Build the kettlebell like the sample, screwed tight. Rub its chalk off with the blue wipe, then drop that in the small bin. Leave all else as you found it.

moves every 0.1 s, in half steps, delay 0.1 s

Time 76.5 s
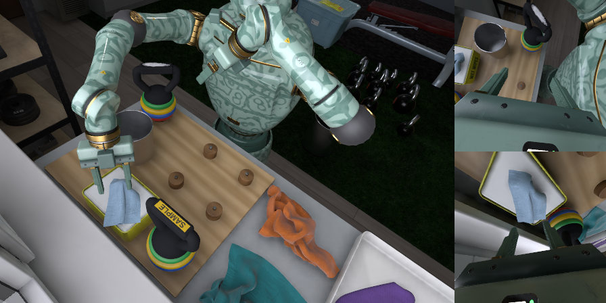C550 R458655336512592463596499528052e452602428 L510614406459585532561500579087e589599357

hold
hold
R502522501500498500500e499504502
R503548502
R503562502499498502500
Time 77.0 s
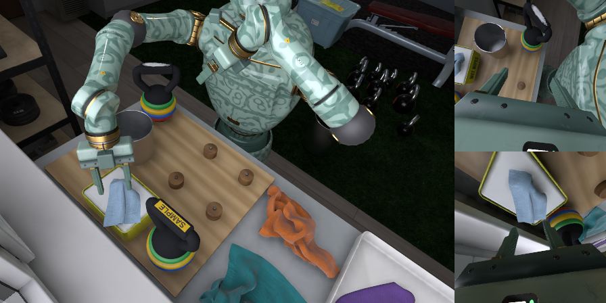C550 R458659336512592463596499529052e452603428 L510614406459585532561500579087e589599357

R502564501499496502500
R502554501
R502540501
R501520503
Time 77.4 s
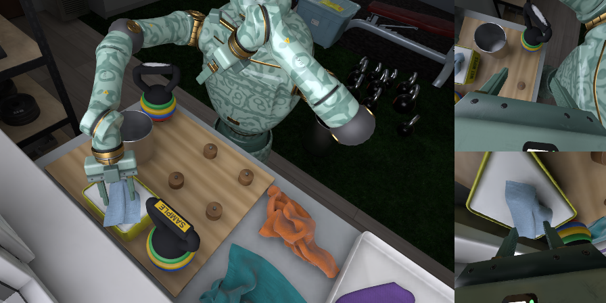C550 R459672336512592463595500531052e450609427 L510614406459585532561500579087e589599357

R501506503500500500460
R500502504500500500490
R500502504500500500490
R500502504500500500491
